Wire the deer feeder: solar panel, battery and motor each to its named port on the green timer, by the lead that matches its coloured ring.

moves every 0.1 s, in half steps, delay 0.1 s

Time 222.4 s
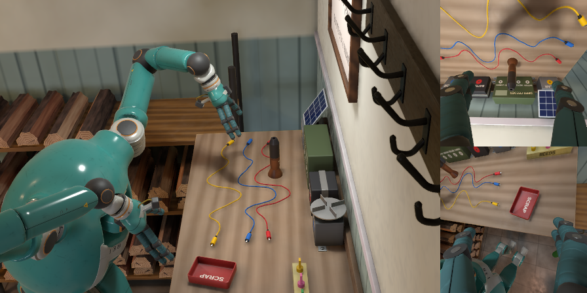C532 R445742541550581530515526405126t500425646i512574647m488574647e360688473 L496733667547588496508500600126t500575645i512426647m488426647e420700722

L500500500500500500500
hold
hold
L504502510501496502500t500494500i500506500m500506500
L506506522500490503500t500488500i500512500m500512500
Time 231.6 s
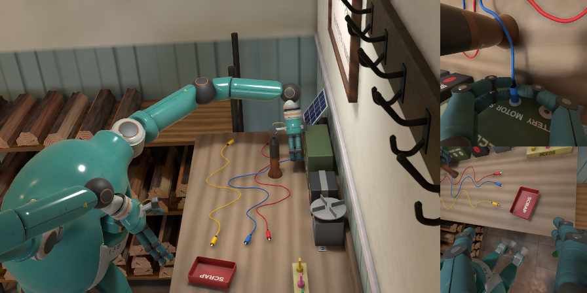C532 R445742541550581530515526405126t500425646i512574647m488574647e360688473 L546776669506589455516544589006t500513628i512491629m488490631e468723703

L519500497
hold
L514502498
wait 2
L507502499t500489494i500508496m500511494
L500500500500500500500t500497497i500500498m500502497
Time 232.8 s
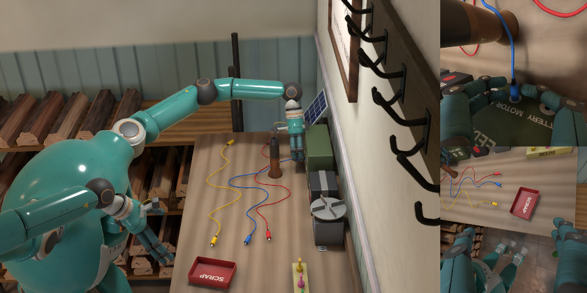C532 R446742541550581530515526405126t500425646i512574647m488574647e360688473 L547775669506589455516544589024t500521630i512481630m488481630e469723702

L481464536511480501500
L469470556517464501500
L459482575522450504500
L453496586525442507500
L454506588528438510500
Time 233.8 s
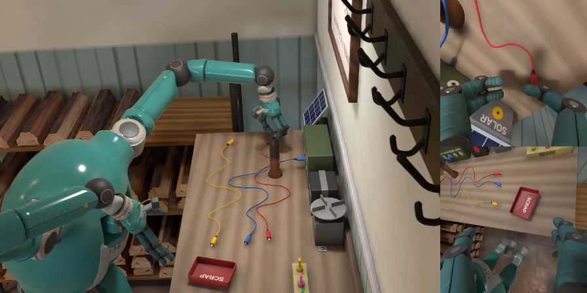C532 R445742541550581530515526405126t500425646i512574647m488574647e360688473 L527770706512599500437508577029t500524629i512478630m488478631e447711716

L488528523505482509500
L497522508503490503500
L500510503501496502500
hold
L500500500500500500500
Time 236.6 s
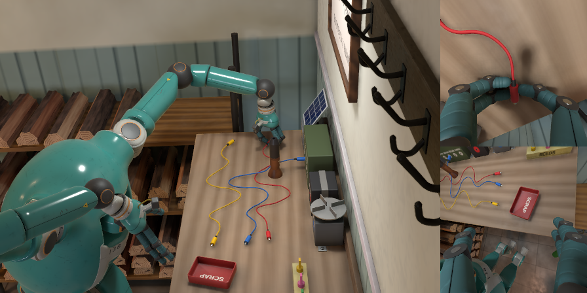C532 R445742541550581530515526405126t500425646i512574647m488574647e360688473 L524784713506600506424500565009t500515629i512488630m488489631e448713716

L498504501t500498499i500501500m500503499
Lt500491496i500503498m500508497
Lt500486493i500507496m500511495
L498500501t500486492i500510495m500512493
L500492500
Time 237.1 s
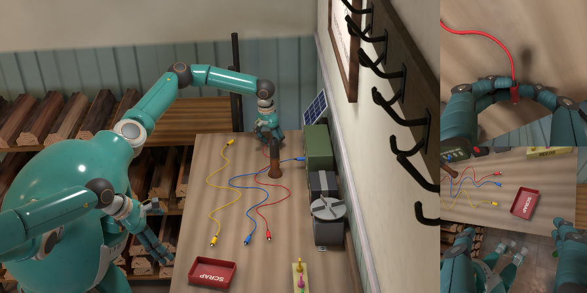C532 R445742541550581530515526405126t500425646i512574647m488574647e360688473 L524784713505600506424500565006t500514628i512490629m488490631e448713716

L502478499500502500500
L503460492499514496500
L507452481493530492500m500513493
L519460455489550491500
L529476430487566488500
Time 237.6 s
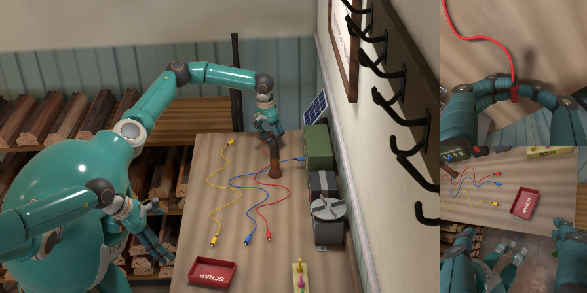C532 R445742541550581530515526405126t500425646i512574647m488574647e360688473 L525777711509600504431503573006t500513628i512491630m488490630e447711717

L534490414481576487500
L536496413478578490500
L537500423481568493500e547518475
L534504433485556495500
L529506451489540496500
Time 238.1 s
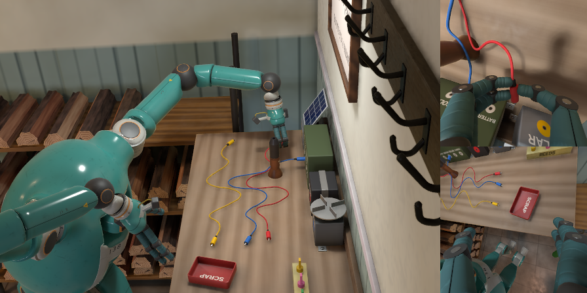C532 R445742541550581530515526405126t500425646i512574647m488574647e360688473 L534774689512597480491521597006t500513629i512491630m488490631e454714713

L520512472494522500500
L512510487497510500500
L506506495497506500500
hold
L500500500
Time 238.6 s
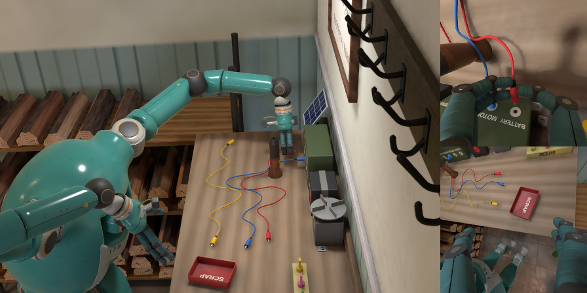C532 R445742541550581530515526405126t500425646i512574647m488574647e360688473 L539776681508596472512527596006t500513629i512491630m488490631e461718709

hold
hold
L508500501501500502500
L516502500501502502500
L520502499
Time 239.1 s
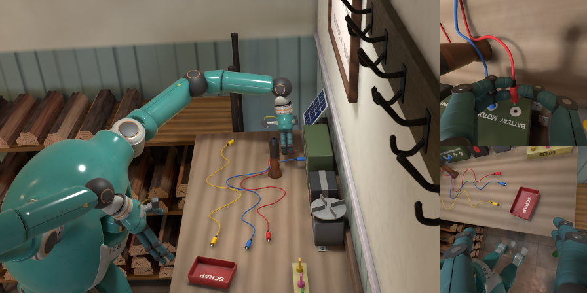C532 R445742541550581530515526405126t500425646i512574647m488574647e360688473 L540776682508596472513527596006t500513629i512491630m488490631e462718708

L520500499
L517500498
L516500500
L514500498
L514500498500500500500
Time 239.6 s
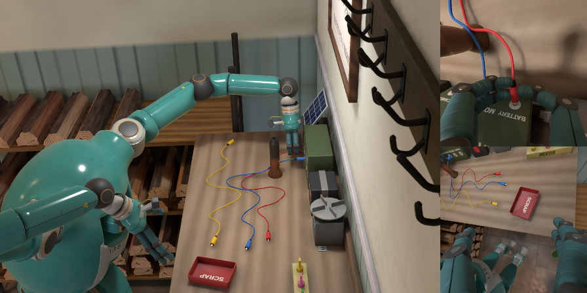C532 R445742541550581530515526405126t500425646i512574647m488574647e360688473 L544776681507596472513527595006t500513629i512491630m488490631e467721704

L516500500
L518500500
L520502499
L520500499
hold
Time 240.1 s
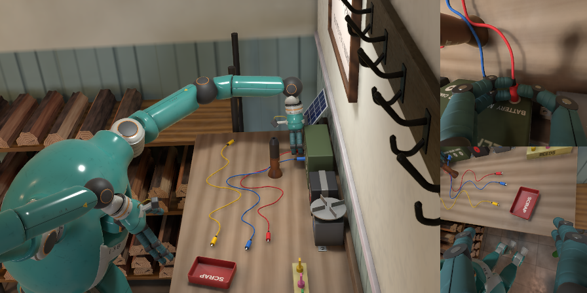C532 R445742541550581530515526405126t500425646i512574647m488574647e360688473 L547776681506596472513527595005t500513628i512491630m488490631e470722701

hold
hold
hold
L508500501t500489494i500509495m500511494
L503500500500500500500t500497498i500501498m500502497
L500500500t500507501i500491500m500492499
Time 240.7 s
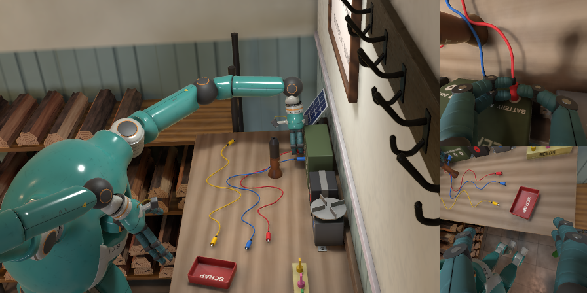C532 R445742541550581530515526405126t500425646i512574647m488574647e360688473 L547776681507596473514526595006t500513628i512490630m488490631e470722701

L502498499t500510502i500489500m500490499
L500490503t500511503i500488501m500488501
L494480508500498500500t500506501i500493501m500493501
L482466516503492500500i500497500
L466458525506484500500t500500499
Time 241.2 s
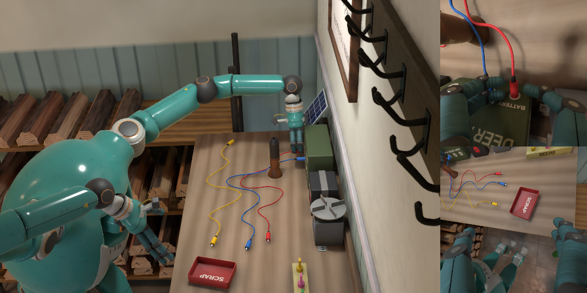C532 R446742541550581530515526405126t500425646i512574647m488574647e360688473 L547773682507596473513526596028t500524631i512478631m488478631e469721702

L439466540508472501500
L413482552510462502500
L398496557511456504500
L394504558512450505500
L395508557514448507500e398462535
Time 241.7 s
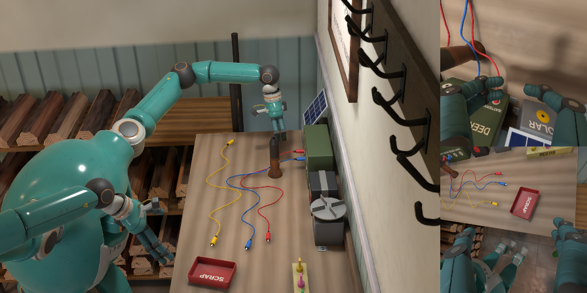C532 R445742541550581530515526405126t500425646i512574647m488574647e360688473 L529767693513598483485519597029t500524630i512478630m488478631e448711716

L397508555515446508500e406470526
L398508557512446508500
L400508558511450509500
L407512552509458511500
L422516544505466509500
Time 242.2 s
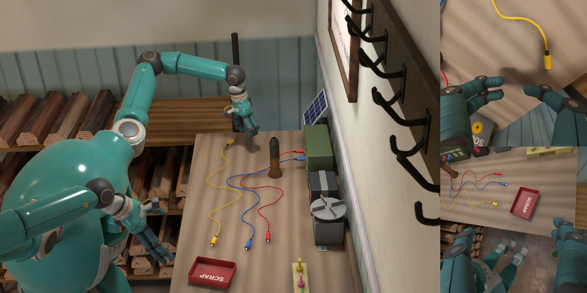C532 R445742541550581530515526405126t500425646i512574647m488574647e360688473 L500769709511599501439506579029t500524630i512478630m488478631e422701722

L448524529502476506500
L472528516504486505500
L488522508503494503500
L495510504
L498504501
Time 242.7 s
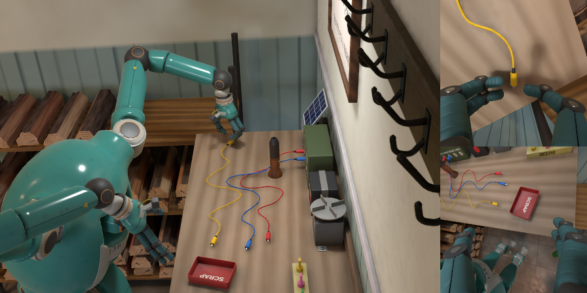C532 R445742541550581530515526405126t500425646i512574647m488574647e360688473 L487775716505600506424500566029t500524630i512478630m488478631e413698721

hold
hold
L502500499
L502502499500498500500
L499516496500494500500
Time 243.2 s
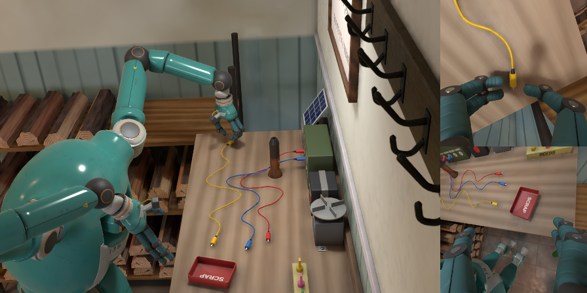C532 R445742541550581530515526405126t500425646i512574647m488574647e360688473 L487776716505600506424500565029t500524630i512478630m488478631e413698721

L498530494500492500500
L497534497500494500500
L500532500500496500500e508510503
L500528500
L500520500
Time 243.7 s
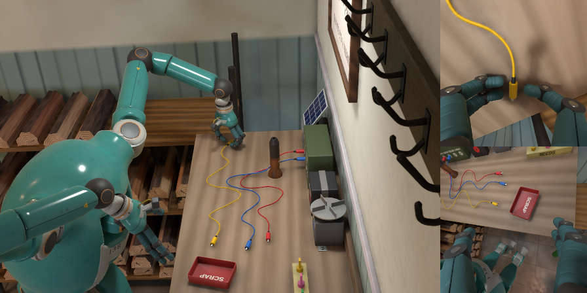C532 R445742541550581530515526405126t500425646i512574647m488574647e360688473 L487783715505600506421500562029t500524630i512478630m488478631e415699721

hold
Li500500501
hold
Lt500499500
Lt500496500i500503501m500504500
Lt500495500i500504501m500505500
Lm500505500
L498502501t500497500i500504501m500505500
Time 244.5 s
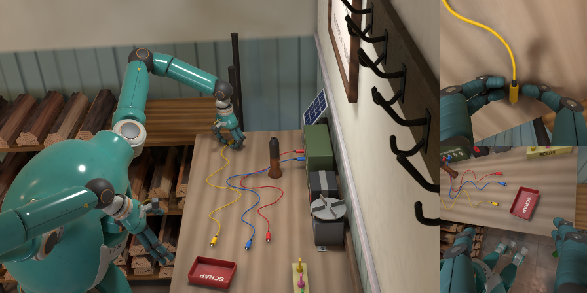C532 R445742541550581530515526405126t500425646i512574647m488574647e360689473 L487785715505600506421500562023t500520629i512480629m488480631e416699722

Lt500498500i500504501m500505500
Lt500497500i500504501m500505500
Lt500497500i500504501m500505500
Lt500497500i500504501m500505500
Lt500496500i500504501m500505500
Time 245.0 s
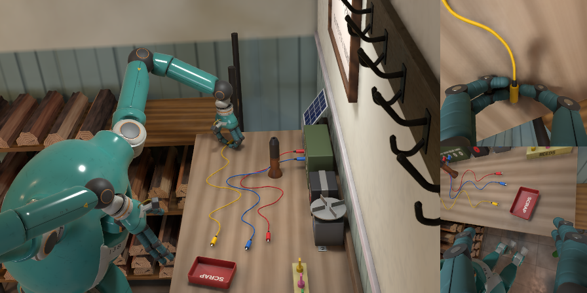C532 R445742541550581530515526405126t500425646i512574647m488574647e360689473 L487785715505600506421500562013t500516629i512485630m488487631e416699722

Lt500502500i500504501m500500499
Lt500502500i500504500m500499499
Lt500500499i500499500m500501499
Lt500493497i500502499m500506498
Lt500488494i500506497m500510495
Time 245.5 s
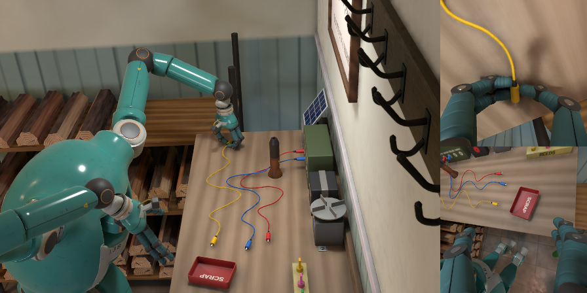C532 R445742541550581530515526405126t500425646i512574647m488574647e360689473 L487785715505600506421500562010t500517629i512490630m488489630e416699722

Lt500486492i500509495m500512493
L500500500i500510495m500512494
L500492500t500488493
L501482502
L510466499502508499500i500510495
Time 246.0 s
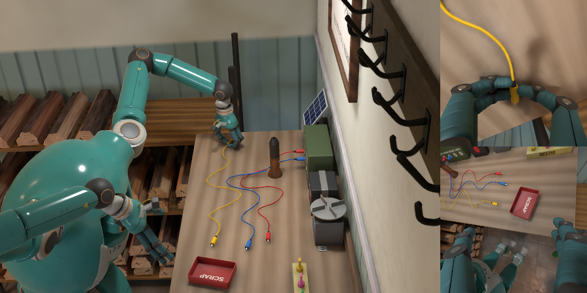C532 R446742541550581530515526405126t500425646i512574647m488574647e360689473 L487784715505600506421500562006t500513628i512490629m488490631e416699722

L524456497502520499500t500487493m500513493
L556462494500536500500
L590476491500550500500
L613490489500562500500
L620498489500570497500
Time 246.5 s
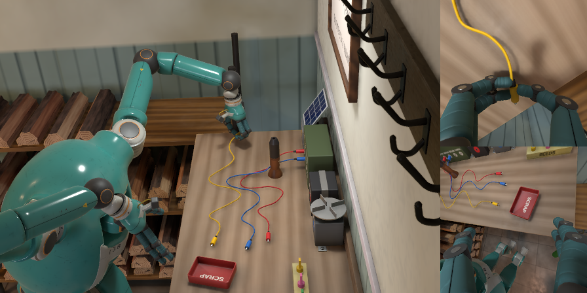C532 R445742541550581530515526405126t500425646i512574647m488574647e360689473 L498775715507600506439500579005t500513629i512490630m488490631e423702722

L620500489500572497500
L617500488502570496500
L606504490502560496500
L588506492500544497500
L563508496502528499500
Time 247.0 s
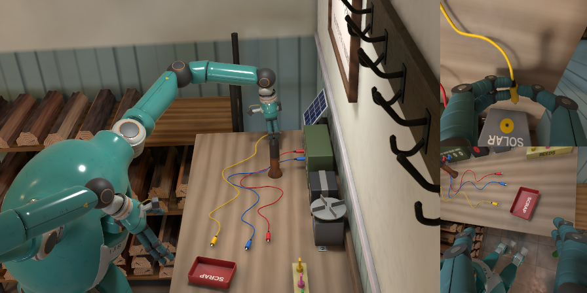C532 R446742541550581530515526405126t500425646i512574647m488574647e360689473 L530775712510600501497499600005t500513629i512490630m488490631e450713715

L541508499502518499500
L521506500
L510504499502504499500
hold
hold
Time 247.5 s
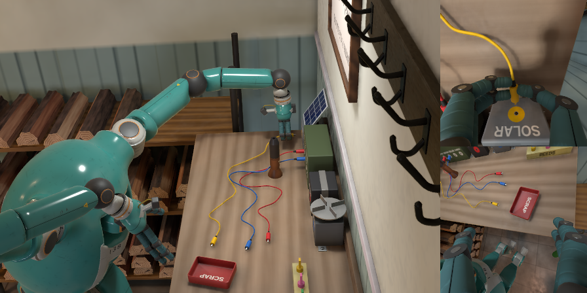C532 R445742541550581530515526405126t500425646i512574647m488574647e360689473 L540777711510600500513499599005t500513629i512490630m488490631e460718709

hold
hold
hold
L500500503
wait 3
L508498501500502500500
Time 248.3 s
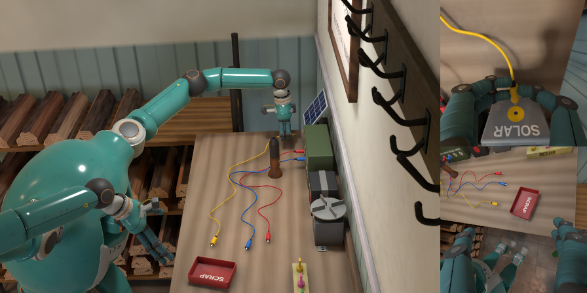C532 R445742541550581530515526405126t500425646i512574647m488574647e360689473 L540777712510600500513498599005t500513629i512490630m488490631e460718709

L518496503501504502500
L521496503e526502478
L520498499
L517498498
L513502499
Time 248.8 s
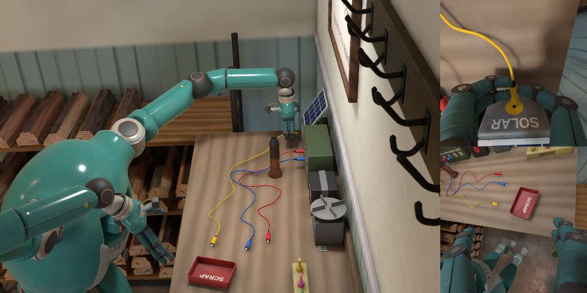C532 R446742541550581530515526405126t500425646i512574647m488574647e360688473 L544776712509600500515498599005t500513629i512490630m488490631e465719706

L513500499
L516500500
L518500500
L518502500
L518502500
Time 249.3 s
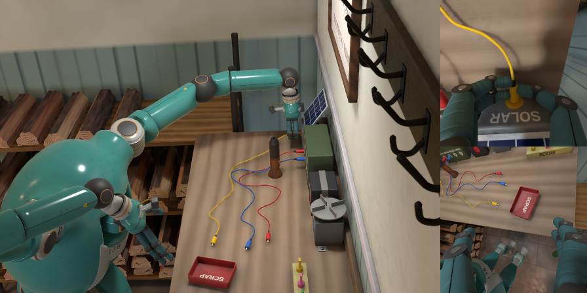C532 R445742541550581530515526405126t500425646i512574647m488574647e360688473 L547776712509600500515498599005t500512629i512490630m488490631e469721702

L521500500
hold
hold
hold
hold
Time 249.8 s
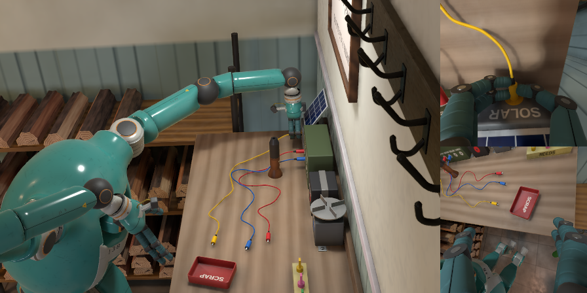C532 R445742541550581530515526405126t500425646i512574647m488574647e360688473 L548776712508600501515498599006t500512628i512489630m488489631e471722699

L508502501t500490493i500510494m500512493
L501502502500500500500t500498498i500502497m500503496
L501502502t500508501i500492500m500493499
L501498502t500511502i500489501m500490500
L498488501t500512502i500489501m500489500
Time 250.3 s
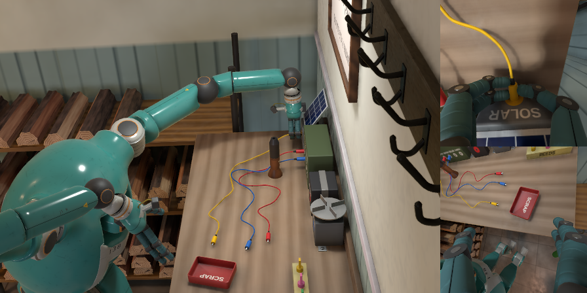C532 R446742541550581530515526405126t500425646i512574647m488574647e360688473 L549776712508600501515498599012t500515629i512486630m488486630e470721701

L492478499t500506501m500493500
L472472492500504500500t500502500i500498500m500497500
L453474483500508500500
L432484464498516501500
L417496447498522501500
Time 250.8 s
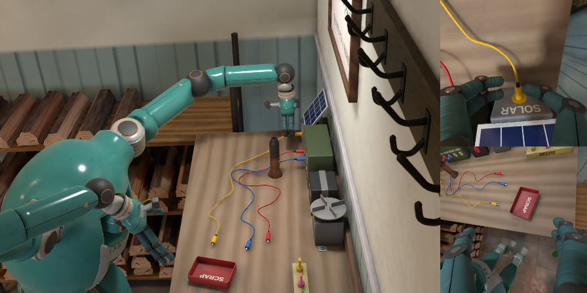C532 R446742541550581530515526405126t500425646i512574647m488574647e360688473 L541770709509600501519498598029t500524630i512478631m488478631e464717706

L411504431498526501500
L410510421498532501500
L414512413498536501500
L418512409497538503500
L423508405497540503500
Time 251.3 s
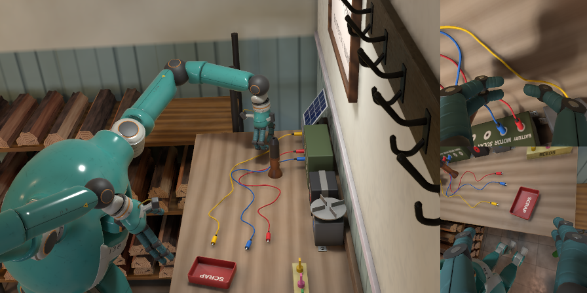C532 R445742541550581530515526405126t500425646i512574647m488574647e360688473 L518772688509600499546497589029t500524630i512478631m488478631e446710717

L425508401500542503500
L429506400500544503500
L431504396498544501500
L435502395498544501500
L438502395498544501500
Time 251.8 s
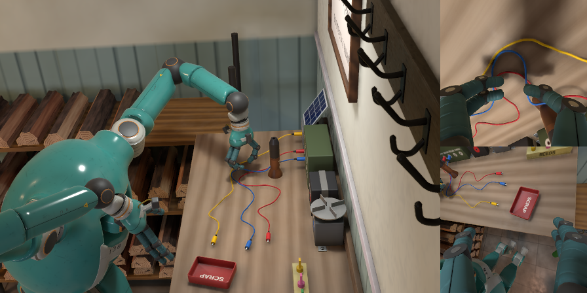C532 R445742541550581530515526405126t500425646i512574647m488574647e360688473 L499774660507600496577497563029t500524630i512478631m488478631e444709717

L442502397497544503500
L444502393498544504500e565510459
L448500391500544503500e578512443
L451496389500542500500e583516431
L454498389498540501500e584520417
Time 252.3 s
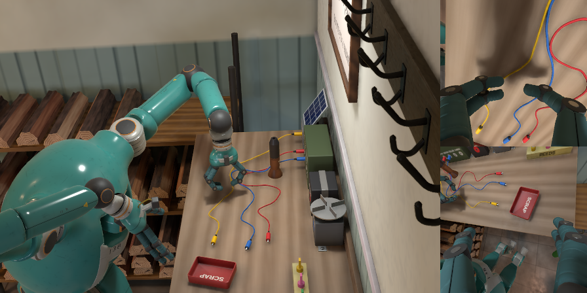C532 R445742541550581530515526405126t500425646i512574647m488574647e360688473 L485774631503600494596498527029t500524630i512478631m488478631e461712707

L460494387498540501500e582516402
L468494384498536501500e574512390
L473494380498534501500
L481496390498530501500
L490500403498524501500
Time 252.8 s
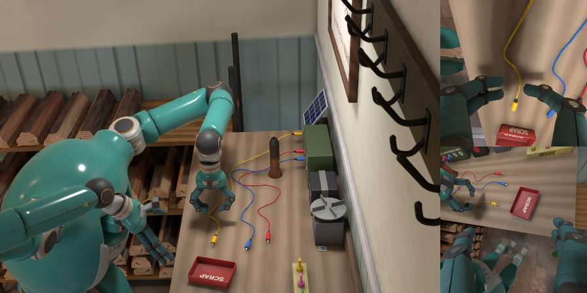C532 R446742541550581530515526405126t500425646i512574647m488574647e360688473 L476772599500600494600499492029t500524630i512478631m488478631e482717680

L497510426500518500500
L500520455500512500500
L500518476
L501510492497502500500
L500502497
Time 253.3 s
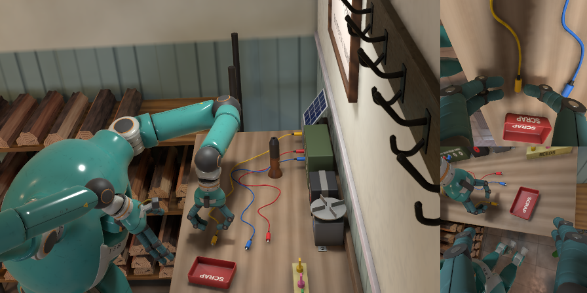C532 R446742541550581530515526405126t500425646i512574647m488574647e360688473 L475776584499600494598500480029t500524630i512478631m488478631e488721661

hold
L500500500500500500500
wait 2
L503502495
L507508486499502498500
L507516486
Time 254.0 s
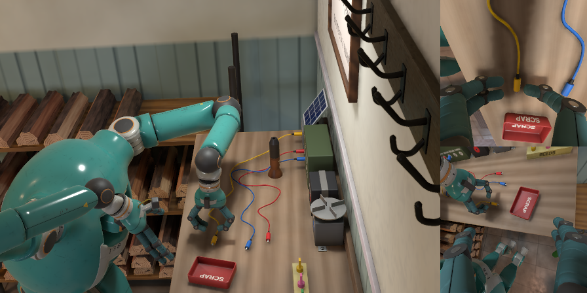C532 R445742541550581530515526405126t500425646i512574647m488574647e360688473 L476776583499600493598499480029t500524630i512478631m488478631e488721661

L505522490
L503528495
L500532500e502510499
L500528500
L500520500
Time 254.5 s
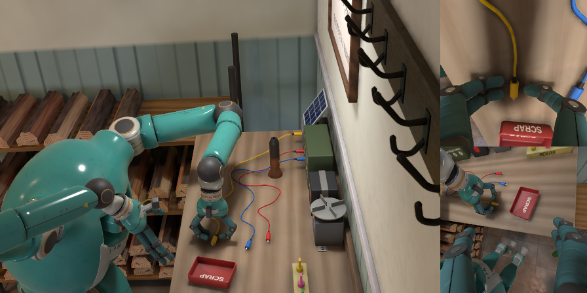C532 R445742541550581530515526405126t500425646i512574647m488574647e360688473 L477783582500600493598499479029t500524630i512478631m488478631e489724659

L500510500
L498506501
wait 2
L500504500t500496500i500502501m500503500
Lt500494500i500504501m500505500
L500502500m500505500
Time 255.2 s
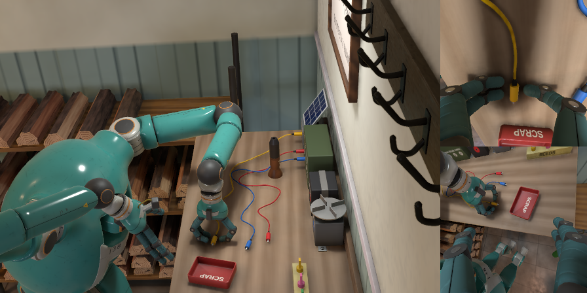C532 R445742541550581530515526405126t500425646i512574647m488574647e360688473 L477785581500600493598498479027t500523629i512478630m488478631e489725659

L501502502i500504501m500505500
Lt500498500i500504501m500505500
Lt500498500i500504501m500505500
Lt500497500i500504501m500505500
Lt500497500i500504501m500505500
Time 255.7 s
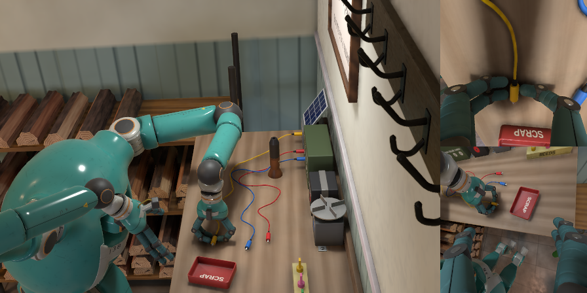C532 R445742541550581530515526405126t500425646i512574647m488574647e360688473 L477785581500600493598499479015t500517629i512484630m488486631e489725659

Lt500497500i500504501m500505500
Lt500502500i500504500m500500499
Lt500502500i500504500m500499499
Li500505500
Lt500499500i500499501
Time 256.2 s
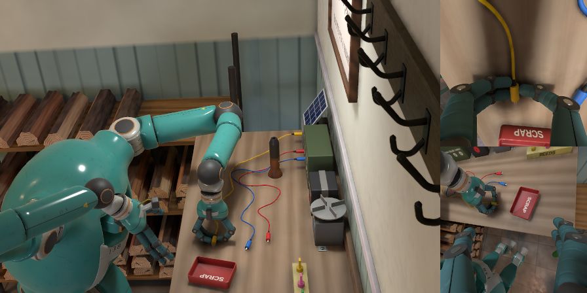C532 R445742541550581530515526405126t500425646i512574647m488574647e360688473 L477785581500600493598499479010t500516629i512490630m488488631e489725659

Lt500494498i500502499m500505498
L500500500t500489495i500505497m500509496
L498492501t500486492i500509495m500511494
L500480503t500487492i500510494m500511494
L508466509500492497500
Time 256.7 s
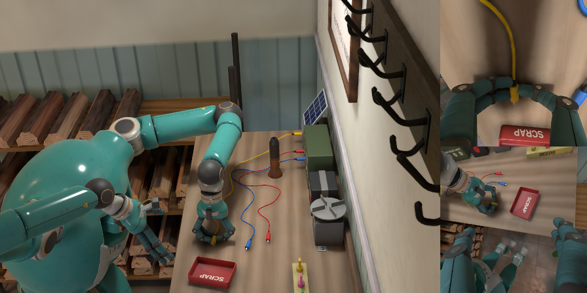C532 R446742541550581530515526405126t500425646i512574647m488574647e360688473 L476784582500600493598499479006t500513629i512491630m488489630e489725659

L517458517499484496500i500510495
L538464538498474491500
L561474561499464490500
L574486573501456486500
L581494578502448485500e477486568
